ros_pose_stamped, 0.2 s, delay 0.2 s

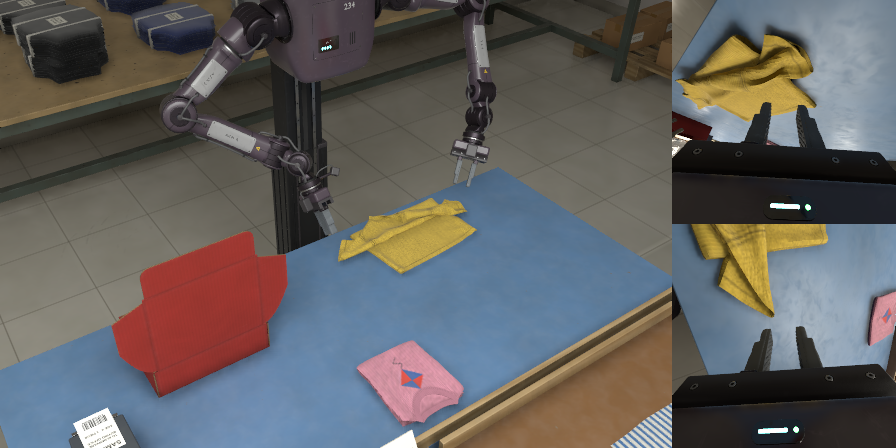R 331 -162 99, 56 11 -82, 83 -3 56, 28. L 353 313 99, 33 -53 -78, 69 70 -18, 30. Base. Camera 1726 -1052 1350, -67 44 -60, 55 83 -1
right_pose: {position: {x: 0.3308, y: -0.1619, z: 0.0989}, orientation: {x: 0.671, y: 0.677, z: 0.249, w: 0.168}}
right_gripper: {position: 0.0279}
left_pose: {position: {x: 0.3529, y: 0.3129, z: 0.0994}, orientation: {x: 0.331, y: 0.885, z: -0.200, w: 0.261}}
left_gripper: {position: 0.0300}
base: {forward: 0.0000, left: 0.0000, turn_left: 0.000}

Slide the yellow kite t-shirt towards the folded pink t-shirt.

right_pose: {position: {x: 0.3504, y: -0.1470, z: 0.1066}, orientation: {x: 0.673, y: 0.690, z: 0.220, w: 0.152}}
right_gripper: {position: 0.0300}
left_pose: {position: {x: 0.3642, y: 0.3079, z: 0.1065}, orientation: {x: 0.203, y: 0.935, z: -0.200, w: 0.210}}
left_gripper: {position: 0.0330}
